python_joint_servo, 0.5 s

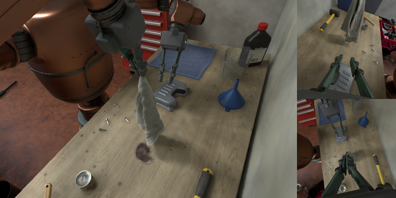R joints 94 72 -53 101 122 -96 -30, 560 -210 1250, 1 35 -94, 100 -3 0, 1. L joints 69 52 -56 95 -73 62 -40, 547 -15 1062, 2 -68 -74, -100 -2 -1, 30. Torso joints 414. Camera 777 -535 1533, -37 59 -72, 89 44 -10
right.servo_j([1.637, 1.265, -0.928, 1.759, 2.127, -1.668, -0.521])
right.gripper.move(0.001)
left.servo_j([1.201, 0.905, -0.975, 1.657, -1.276, 1.079, -0.696])
left.gripper.move(0.030)
torso.move(0.414)

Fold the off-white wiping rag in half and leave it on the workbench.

right.servo_j([1.637, 1.265, -0.928, 1.759, 2.127, -1.669, -0.522])
left.servo_j([0.924, 0.847, -0.850, 1.761, -1.283, 0.682, -0.734])
